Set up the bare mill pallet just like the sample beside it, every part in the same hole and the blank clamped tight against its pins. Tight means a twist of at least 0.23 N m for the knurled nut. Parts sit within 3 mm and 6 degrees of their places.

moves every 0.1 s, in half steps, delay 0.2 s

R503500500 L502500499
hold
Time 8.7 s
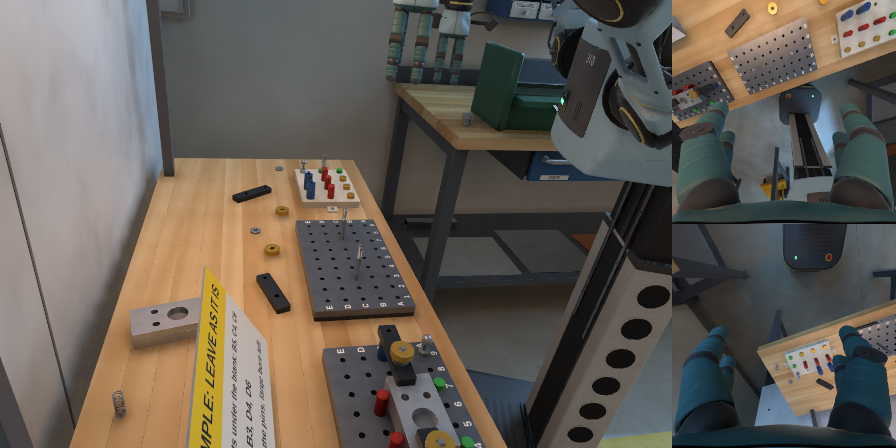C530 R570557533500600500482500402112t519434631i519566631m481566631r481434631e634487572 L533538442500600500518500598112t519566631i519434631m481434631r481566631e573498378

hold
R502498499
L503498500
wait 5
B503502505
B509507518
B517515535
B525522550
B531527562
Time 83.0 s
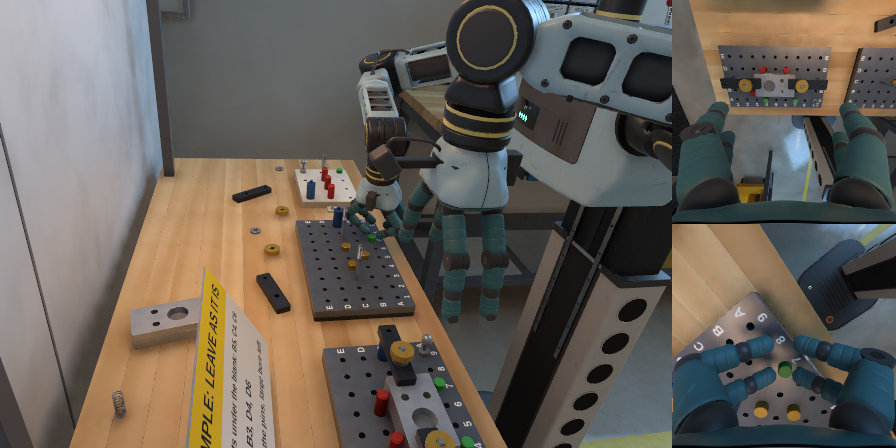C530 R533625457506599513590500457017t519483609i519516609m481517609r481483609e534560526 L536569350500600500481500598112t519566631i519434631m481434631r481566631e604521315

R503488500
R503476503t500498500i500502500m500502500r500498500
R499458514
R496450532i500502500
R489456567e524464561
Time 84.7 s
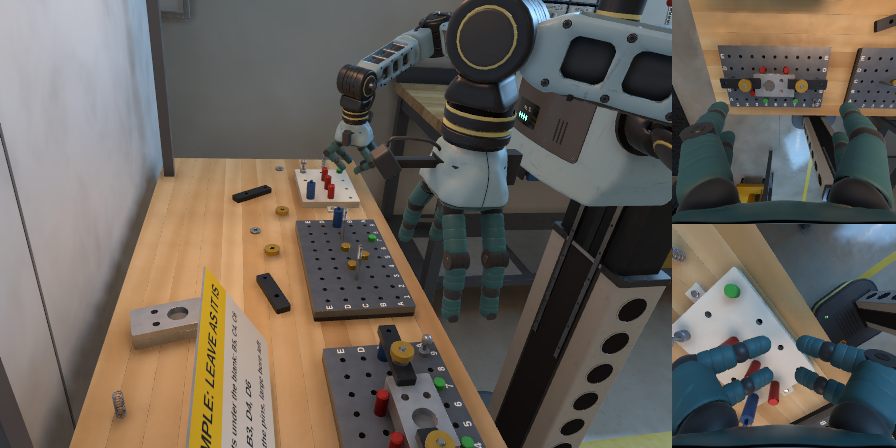C530 R521616522506599512590499457021t519481609i519519609m481518609r481481609e573539563 L536568350500600500481500598112t519566631i519434631m481434631r481566631e604521315

R484518601
R491526563
R495528531
R499520511
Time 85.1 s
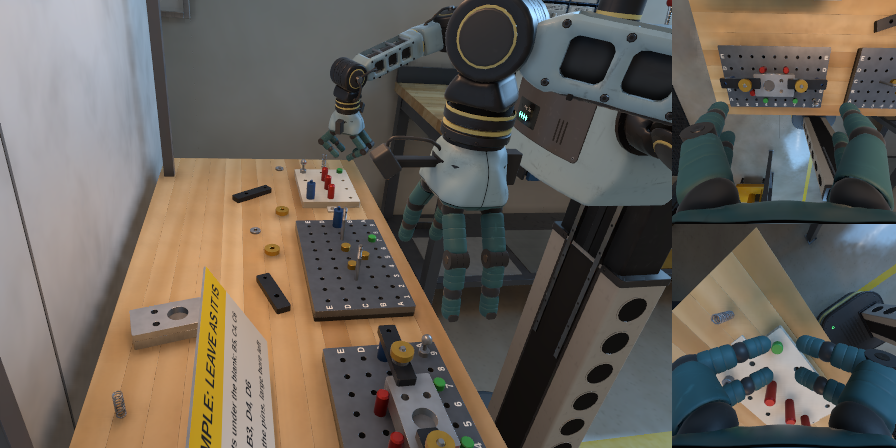C530 R517619540506599512590499457021t519481609i519519609m481518609r481481609e578537565 L536568350500600500481500598112t519566631i519434631m481434631r481566631e604521315

hold
hold
R503500500
hold
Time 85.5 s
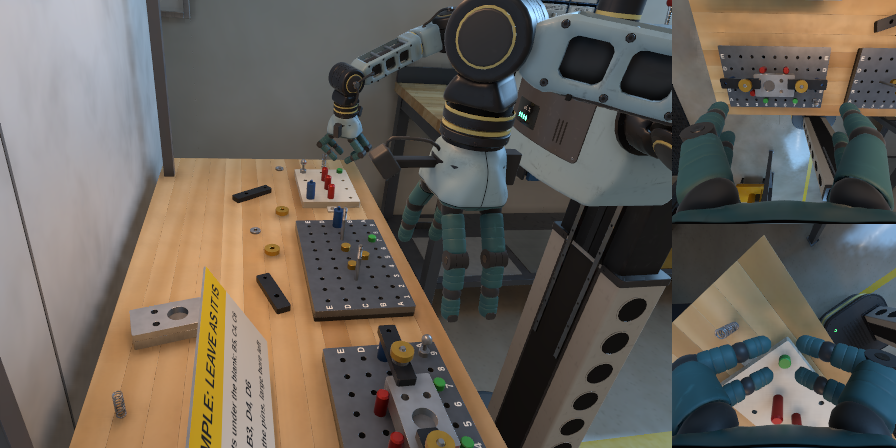C530 R517621542506599512590500457021t519481609i519519609m481518609r481481609e578537565 L536569350500600500481500598112t519566631i519434631m481434631r481566631e604521315

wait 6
R502498499
R500498497
hold
hold
hold
hold
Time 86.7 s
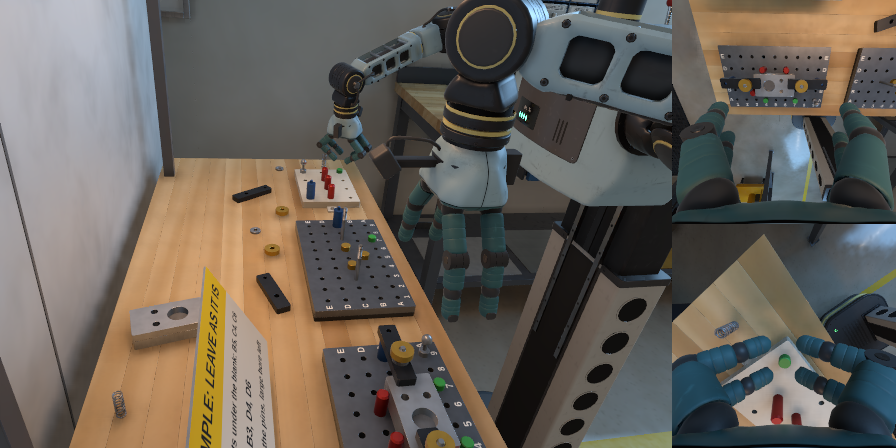C530 R517621541506599513590500457021t519481609i519519609m481518609r481481609e578537565 L536568350500600500481500598112t519566631i519434631m481434631r481566631e604521315

R503504497
R502510496
R500520494
R500526494
R500526497
R502522499
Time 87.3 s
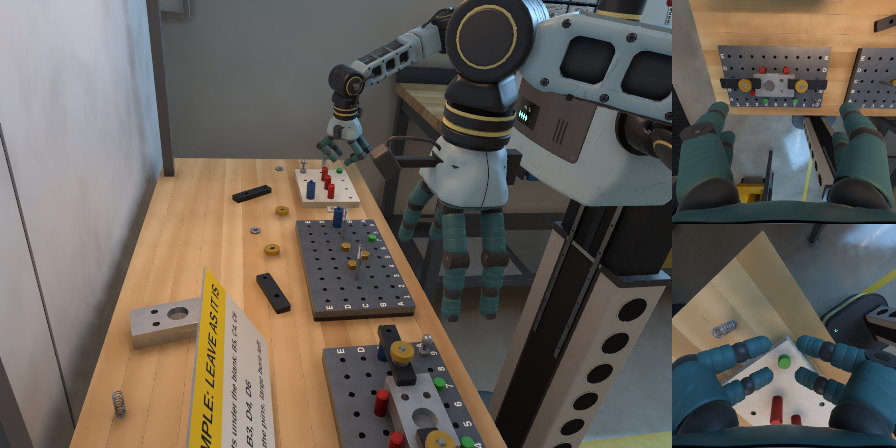C530 R517623541506599513590500457021t519481609i519519609m481518609r481481609e576538564 L536568350500600500481500598112t519566631i519434631m481434631r481566631e604521315

hold
R503506500
hold
Rt500505500i500495500m500495500r500505500
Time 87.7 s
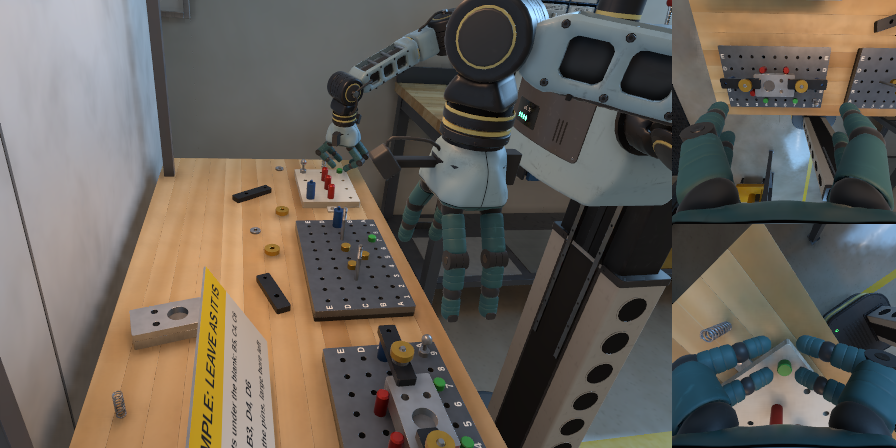C530 R517627541506599513590500457021t519481609i519519609m481518609r481481609e575539564 L536568350500600500481500598112t519566631i519434631m481434631r481566631e604521315

hold
Rt500505500i500495500m500495500r500505500
Rt500505500i500495500m500495500r500505500
Rt500505500i500495500m500495500r500505500
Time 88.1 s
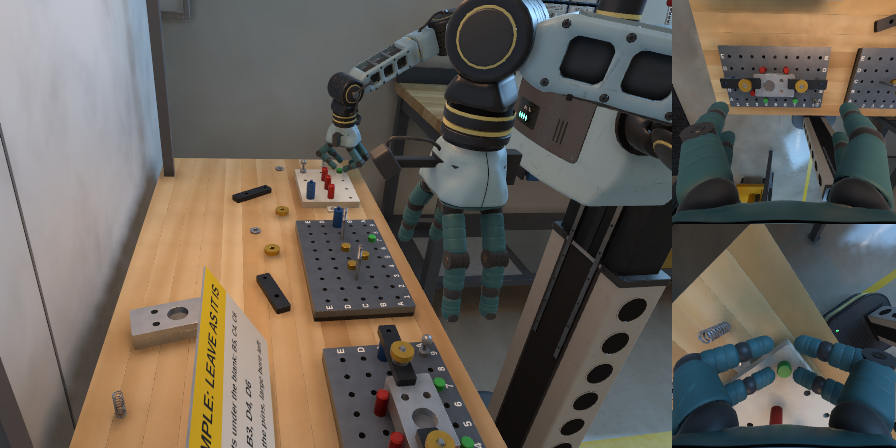C530 R517627541506599513590500457013t519485609i519515609m481515609r481485609e575539564 L536568350500600500481500598112t519566631i519434631m481434631r481566631e604521315

Rt500505500i500495500m500495500r500505500
Rt500505500i500495500m500501500r500499500
Rt500505500i500495500m500501500r500499500
Rt500500499i500499500m500498499r500502499
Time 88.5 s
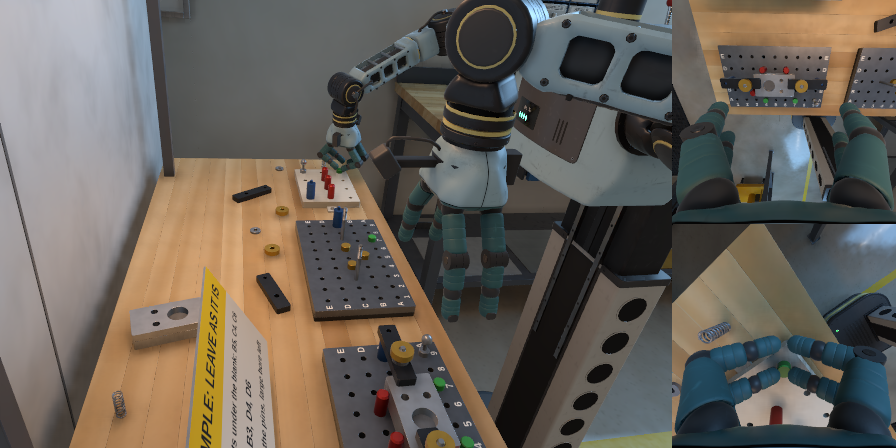C530 R517627541506599513590500457002t519491609i519509609m481511610r481489610e576539564 L536568350500600500481500598112t519566631i519434631m481434631r481566631e604521315

Rt500500499i500498498m500495498r500505498
Ri500499498m500496498r500504498
R502498499t500501498i500497497m500495497r500505497
Rt500501499i500498498
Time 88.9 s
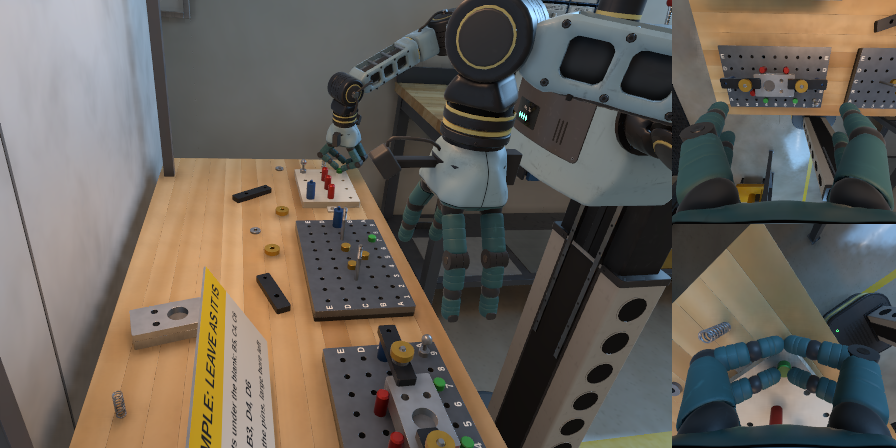C530 R517626541506599512590500457000t519493608i519507609m481511609r481489609e576539564 L536568350500600500481500598112t519566631i519434631m481434631r481566631e604521315

R502496499t500501499
Rt500500501i500500499m500497498r500503498
R503494500
hold
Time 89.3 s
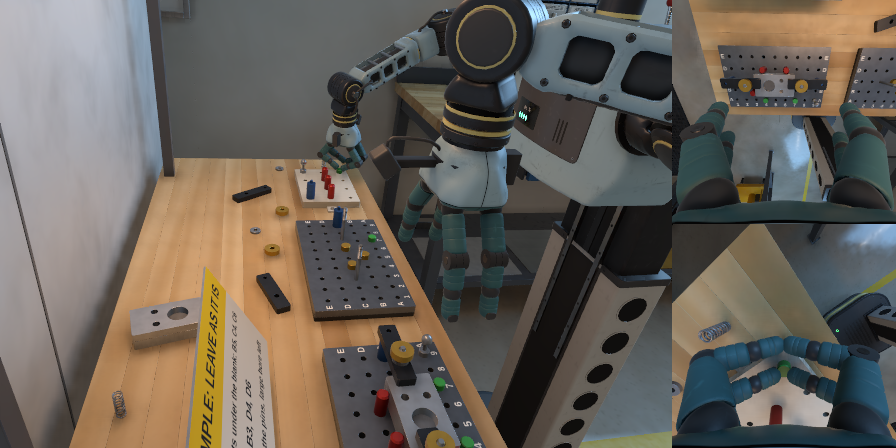C530 R517626540506599513590500457000t519493608i519506608m481511609r481489609e576539564 L536569350500600500481500598112t519566631i519434631m481434631r481566631e604521315

R501492502t500501499i500498499m500496498r500504498
R500488500t500502498i500496498m500494496r500506496
R500478500t500503498i500495497m500493496r500507496
R502470499t500501499i500498499m500495497r500505497
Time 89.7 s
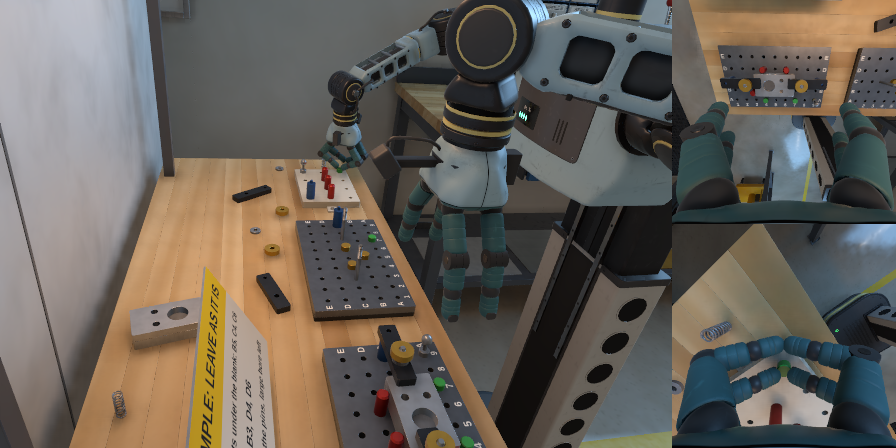C530 R517625541506599513590500457000t519493608i519506608m481511609r481489609e576539564 L536568350500600500481500598112t519566631i519434631m481434631r481566631e604521315

R503464500t500500501i500501500m500497498r500503498
R503464500r500503498
R503474500
Rt500501499i500498499m500496498r500504498
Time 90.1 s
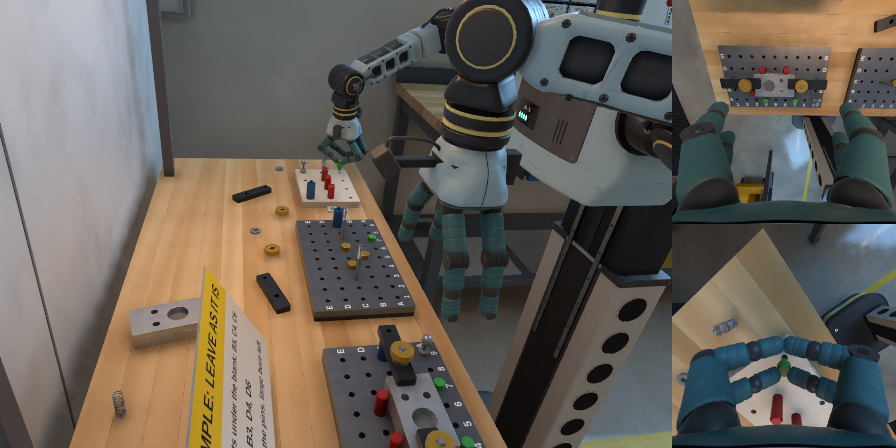C530 R517621541506599513590500457000t519493608i519507608m481511609r481489609e577538564 L536568350500600500481500598112t519566631i519434631m481434631r481566631e604521315

Rt500502498i500496497m500494496r500506496
Rt500503497i500495496m500493495r500507495
Rt500501499i500498499m500495497r500505497
Rt500499500i500500501m500497498r500503498
R503496497
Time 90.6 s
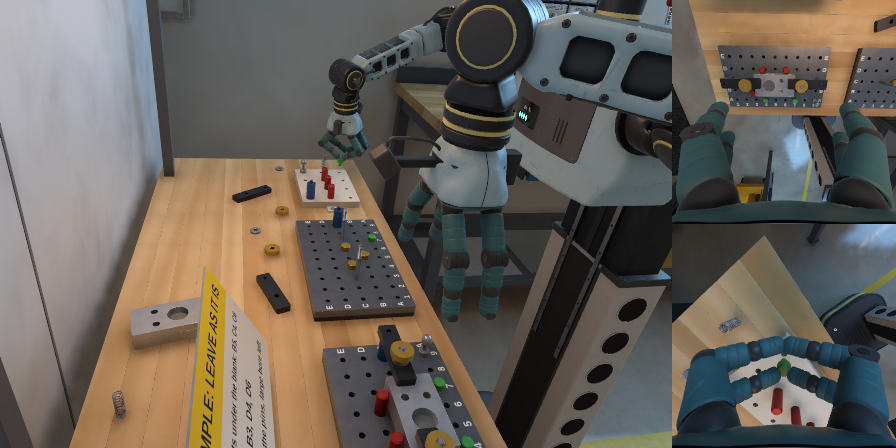C530 R517619541506599513590500457000t519493608i519506607m481511609r481489609e578537565 L536568350500600500481500598112t519566631i519434631m481434631r481566631e604521315

R505486485
R508472467500498500500
R514452430500494500500t500502499i500498498m500495497r500505497
R521438395500492500500t500503498i500496496m500493495r500507495
R527442363500490500500t500503498i500496497
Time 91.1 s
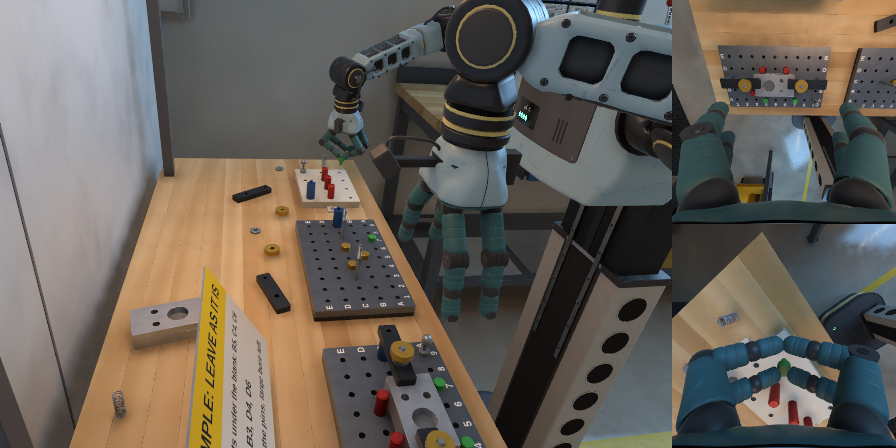C530 R517616536506599513591500458000t519492608i519507608m481511609r481489609e578537565 L536568350500600500481500598112t519566631i519434631m481434631r481566631e604521315

R533456342500490500500t500500501i500501500m500497498r500503498
R534474331499488498500t500500501i500501501e407532469
R536488327499488498500e387532452
R536496327499486498500e377536437
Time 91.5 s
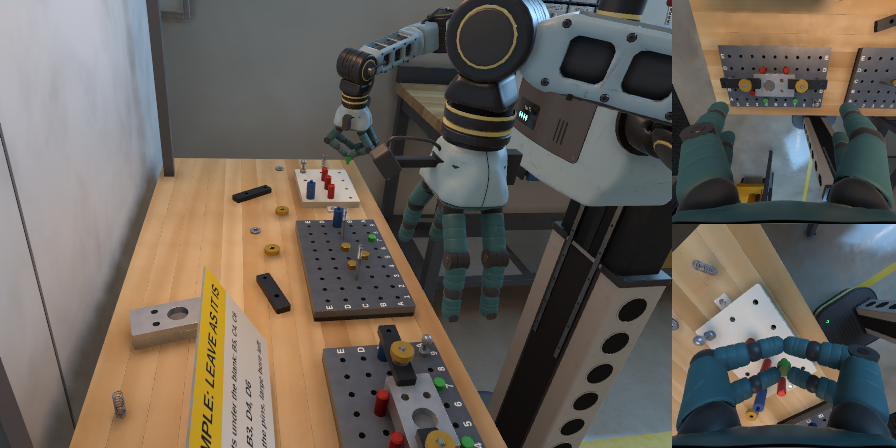C530 R521608514505599513593501463000t519493608i519507608m481511609r481489609e570540562 L536568350500600500481500598112t519566631i519434631m481434631r481566631e604521315

R536498327500486500500t500502499i500497498m500495497r500505497
R537498326500486500500t500503497i500495496m500493495r500507495
R536498324497488500500i500495497
R536498324497488500500t500499500i500500501m500497498r500503498
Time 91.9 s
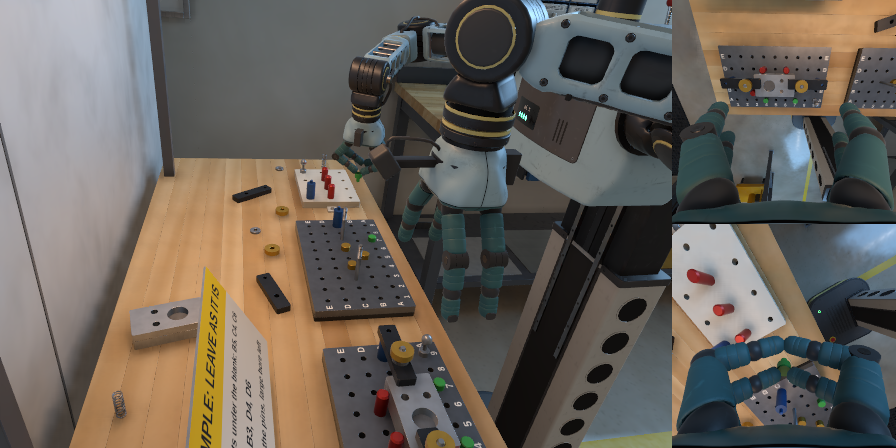C530 R526607487504599514595500470000t519494608i519506607m481511609r481489609e550546551 L536569350500600500481500598112t519566631i519434631m481434631r481566631e604521315

R537500326497488500500i500500501
R537500326497488500500e412528336
R537502331497488500500
R534514349497490500500t500501500i500499499m500496498r500504498
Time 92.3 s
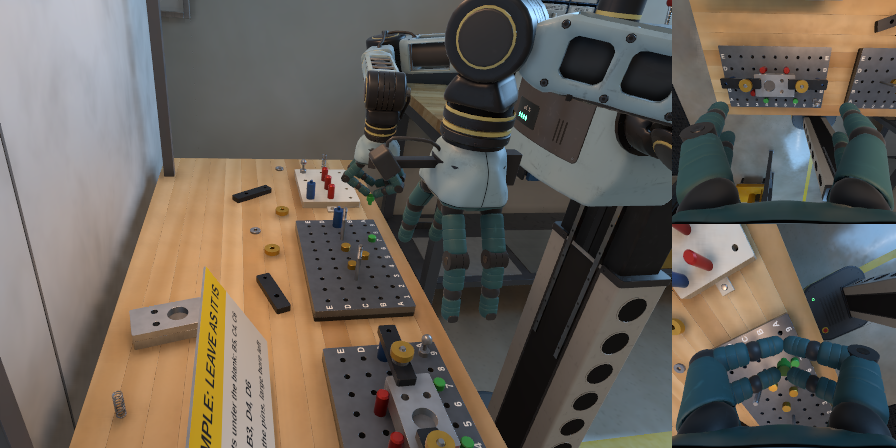C530 R531607464503599514597500475000t519492608i519507608m481511609r481489609e536551535 L536569350500600500481500598112t519566631i519434631m481434631r481566631e604521315

R529530377497490500500t500503498i500497497m500494496r500506496
R521552416i500496497m500493495r500507495
R512566450t500502499i500498499m500495497r500505497
R507564478t500500501i500501500m500497498r500503498
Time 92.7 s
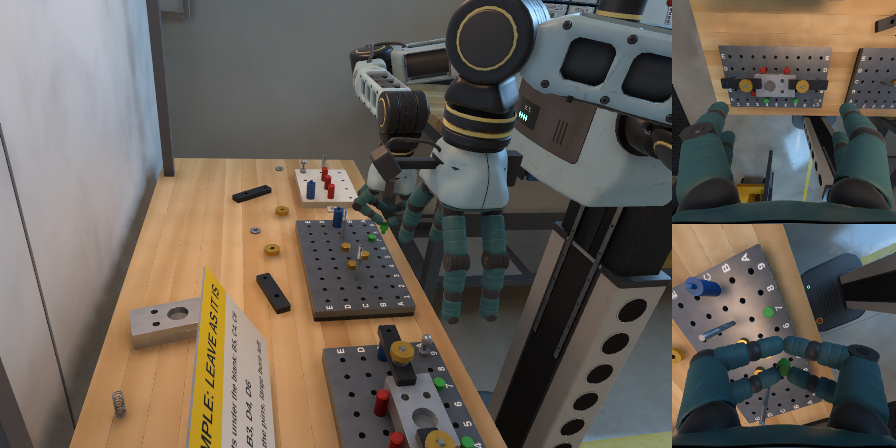C530 R536611439503599514598500481000t519493608i519506607m481511609r481489609e527556507 L536569350500600500481500598112t519566631i519434631m481434631r481566631e604521315

R503550492
R503532500498500501500
R501516502t500501499i500498499m500496497r500504497
Rt500502498i500496498m500494496r500506496
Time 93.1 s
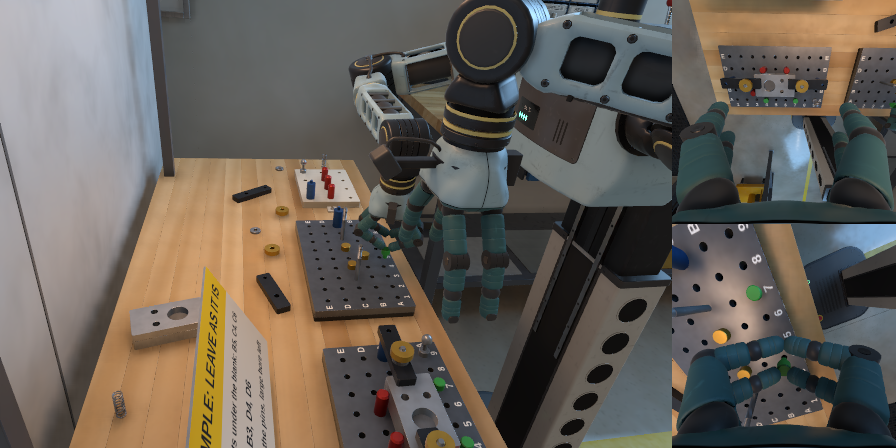C530 R536619436503599514598500482000t519493609i519507608m481511609r481489609e527560504 L536569350500600500481500598112t519566631i519434631m481434631r481566631e604521315

Rt500503497i500495497m500493495r500507495
Rt500501499i500498499m500495497r500505497
Rt500499500i500501500m500497498r500503498
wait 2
Rt500501499i500498499m500496497r500504497
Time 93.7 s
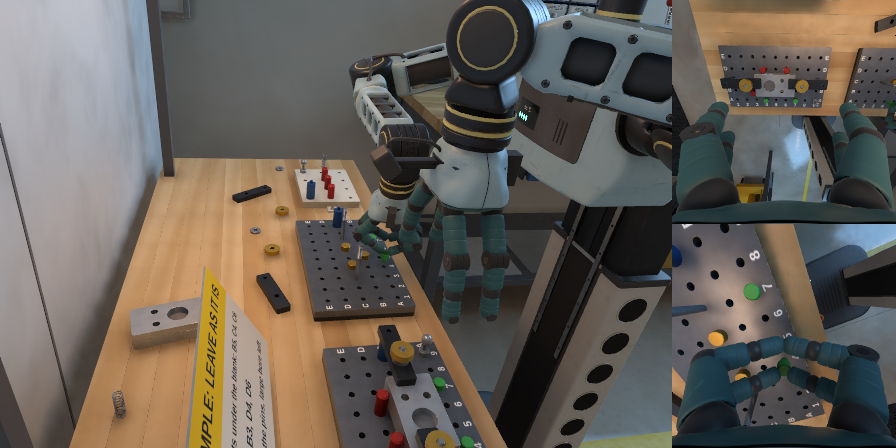C530 R536620436503599514598500482000t519493608i519507608m481511609r481489609e528560504 L536569350500600500481500598112t519566631i519434631m481434631r481566631e604521315

R501500504t500503499i500496498m500494496r500506496
Rt500503498i500495497m500493495r500507495
Rt500501500i500498499m500495497r500505497
Rt500499500i500501500m500497498r500503498
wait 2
Rt500501499i500499499m500496497r500504497
Rt500503499i500496498m500494496r500506496
Rt500503498i500495497m500493495r500507495
hold
Rt500500501i500501501m500497498r500503498
hold
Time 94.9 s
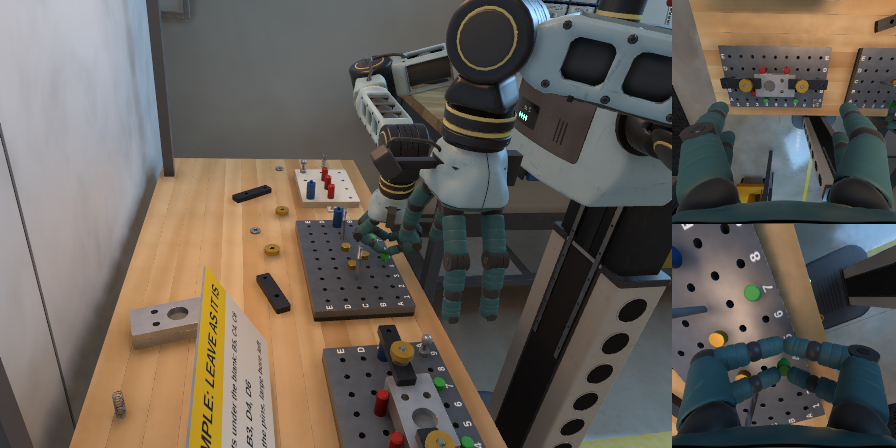C530 R536621436503599514598500482000t519493608i519507608m481511609r481489609e528560505 L536569350500600500481500598112t519566631i519434631m481434631r481566631e604521315

hold
R502502499
R502504496t500501499i500497498m500495497r500505497
R503506495t500503497i500495496m500493495r500507495
R503508495
R502508496t500499500i500501500m500497498r500503498
R500506497t500499501i500501501
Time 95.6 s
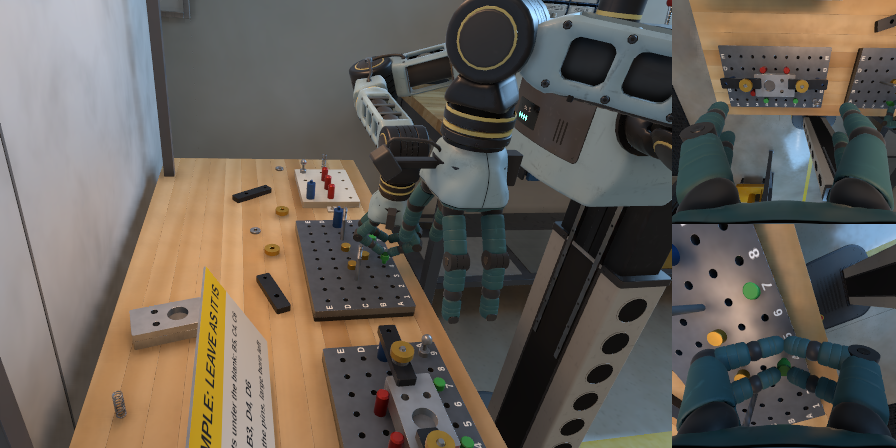C530 R536621436503599514598500482000t519493608i519506607m481511609r481489609e528560504 L536569350500600500481500598112t519566631i519434631m481434631r481566631e604521315

R500506500
R501506502t500501499i500499499m500496497r500504497
Rt500503498i500496498m500494496r500506496
Ri500495497m500493495r500507495
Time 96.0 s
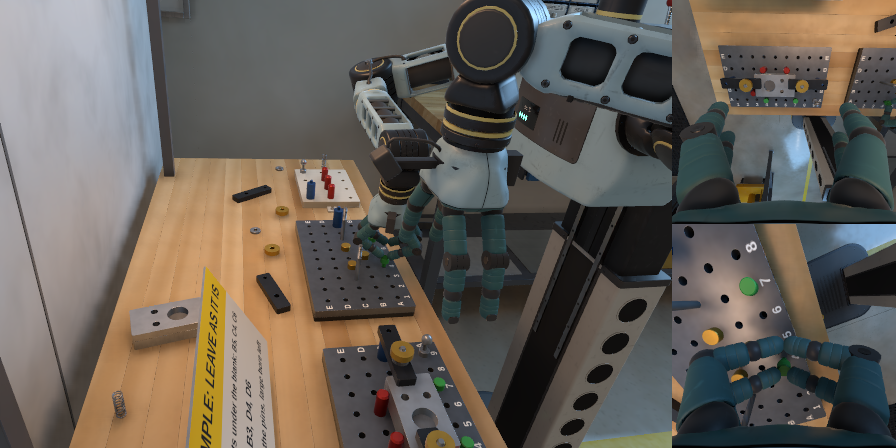C530 R536622435503599514598500482000t519492608i519507608m481511609r481489609e528561503 L536569350500600500481500598112t519566631i519434631m481434631r481566631e604521315

Rt500501500i500498499m500495497r500505497
Rt500499500i500501500m500497498r500503498
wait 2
R503502503t500501499i500498499m500496497r500504497
R503506503t500503499i500496498m500494496r500507496
R503508503t500503498i500495497m500493495r500507495
